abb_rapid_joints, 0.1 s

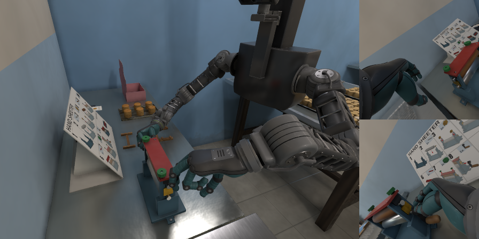R joints 27 36 -41 98 25 -17 102, 647 -87 106, 35 91 -22, 93 -36 0, 0, tips 15 40 124, 24 51 126, 6 51 125, -10 40 66. L joints 64 38 -34 70 79 -63 -27, 732 269 245, 27 -22 -94, -73 59 -35, 50, tips 15 -14 124, 24 -79 125, 6 -80 125, -10 -41 65. Torso joints 331. Base. Camera 949 498 588, -54 -69 -48, -80 61 3
T_ROB_R: MoveAbsJ [27.2,36.3,-40.6,97.6,24.8,-17.1,102.1], vmax, fine, tool0;
T_ROB_R: g_MoveTo 0.0;
T_ROB_R: Set_thumb [15.0,39.5,124.4];
T_ROB_R: Set_index [24.2,50.6,125.6];
T_ROB_R: Set_middle [6.3,50.6,125.5];
T_ROB_R: Set_ring [-9.7,40.4,66.0];
T_ROB_L: MoveAbsJ [63.6,37.9,-34.4,69.6,78.6,-63.1,-26.8], vmax, fine, tool0;
T_ROB_L: g_MoveTo 49.9;
T_ROB_L: Set_thumb [14.8,-14.3,124.3];
T_ROB_L: Set_index [24.1,-78.9,125.0];
T_ROB_L: Set_middle [6.4,-79.5,125.1];
T_ROB_L: Set_ring [-9.7,-40.7,65.4];
Set_torso [331.0];
Set_base [0.0,0.0,0.0];

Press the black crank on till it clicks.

T_ROB_R: MoveAbsJ [23.8,34.0,-38.3,95.7,21.8,-13.4,102.1], vmax, fine, tool0;
T_ROB_R: Set_thumb [15.0,42.7,124.2];
T_ROB_R: Set_index [23.2,48.6,124.6];
T_ROB_R: Set_middle [6.3,48.6,124.5];
T_ROB_R: Set_ring [-9.7,40.4,66.1];
T_ROB_L: MoveAbsJ [63.7,37.8,-34.4,69.4,78.6,-63.0,-26.8], vmax, fine, tool0;
T_ROB_L: g_MoveTo 50.2;
T_ROB_L: Set_thumb [14.9,-13.8,124.3];
T_ROB_L: Set_index [24.1,-79.0,125.0];
T_ROB_L: Set_middle [6.3,-79.6,125.0];
T_ROB_L: Set_ring [-9.7,-40.5,64.9];
Set_base [0.1,0.0,0.0];
